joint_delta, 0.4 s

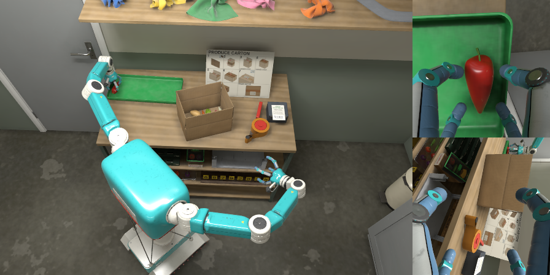R joints 81 77 -84 70 -8 80 128, 519 -319 166, -1 93 -37, 69 28 67, 110, tips 0 -62 123, 62 0 123, 0 62 123, -62 0 124. L joints 94 103 -126 53 -53 74 134, 300 784 48, 0 0 -100, -100 7 0, 63, tips 0 39 123, 37 0 123, 0 -38 123, -37 0 123. Torso joints 361. Base. Camera -206 -681 1642, 36 40 -84, 74 -67 0

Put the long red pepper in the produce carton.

R500500500500500500500501t500500500i500500500m500500500r500500500 L472490496512522468502505t500501500i504500500m500496500r496500500 B500500500
